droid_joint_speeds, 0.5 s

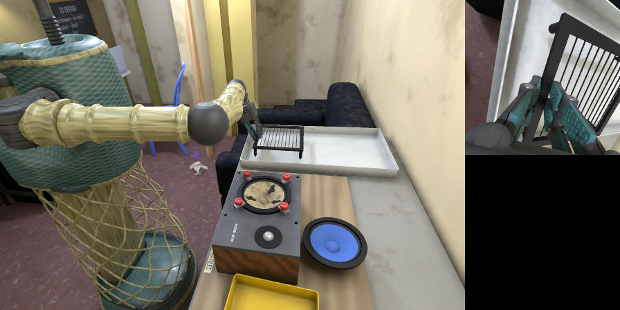R joints 87 -10 80 93 -114 -85 11, 589 375 943, 36 3 -93, 93 8 36, 17. Torso joints 720. Base. Camera 854 -664 1551, -30 78 -56, 95 31 -8

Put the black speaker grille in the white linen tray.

[-0.01, 0.00, 0.00, 0.00, 0.00, 0.00, 0.00, 1.00, -0.002, 0.000, 0.000, 0.000]
